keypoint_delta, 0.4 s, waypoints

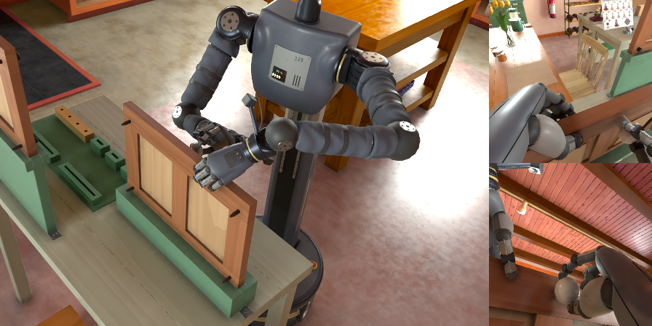R -43 826 1007, -70 2 -71, -20 -96 17, 10, tips -3 29 124, 32 64 125, 6 45 69, -10 42 62, -22 41 56. L -12 813 915, -36 82 46, 79 0 62, 19, tips 15 -30 124, 21 -64 125, 4 -63 125, -12 -63 121, -28 -61 110. Base. Camera 1194, 6 65 76, 100 -10 0

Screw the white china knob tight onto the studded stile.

R500500500498490502502510499t512509499i494489497m500500500r500500500l500500500 L500500500488499491512499509t503479493i500513496m501506497r500501500l500500500 B500500500
